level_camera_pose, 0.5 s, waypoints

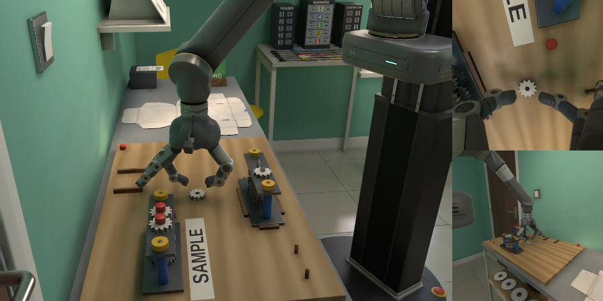R -67 502 873, 0 100 0, -99 0 13, 38, tips 0 -32 158, 30 125 157, 0 29 161, -30 124 157. Base. Camera 555, 0 43 90, 100 0 0
R483626468500600500401500513038t500500500i500500500m500500500r500500500 B500500500

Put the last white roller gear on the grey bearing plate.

R483632468500600500401500513038
